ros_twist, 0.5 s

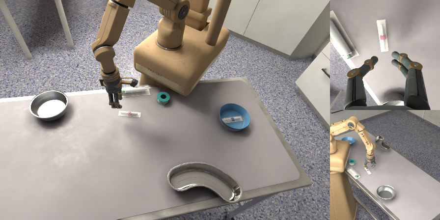R 375 -24 884, -2 16 -99, 89 44 5, 28, tips 0 -22 122, 10 20 123, -10 20 123. Camera 749 339 1529, -55 -24 -80, -52 85 11

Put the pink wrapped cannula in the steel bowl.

twist: {linear: {x: -0.027, y: 0.056, z: -0.018}, angular: {x: -0.07, y: 0.02, z: 0.10}}
gripper: {position: 0.035}
thumb: {thumb_x: 0.000, thumb_y: 0.000, thumb_z: 0.000}
index: {index_x: 0.000, index_y: 0.000, index_z: 0.000}
middle: {middle_x: 0.000, middle_y: 0.000, middle_z: 0.000}
